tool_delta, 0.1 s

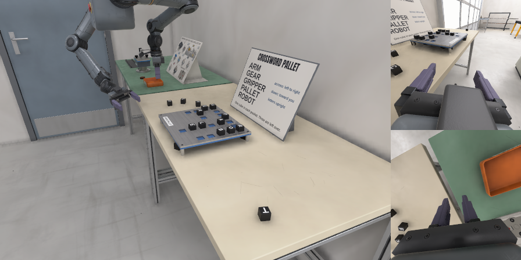R -239 389 1538, 0 100 0, -17 0 99, 31. L -336 430 1176, 69 17 -70, -72 18 -67, 94. Base. Camera 1324, -1 45 89, 100 2 0

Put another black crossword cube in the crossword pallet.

R501502500500500500500 L499500498500500500500 B502521551
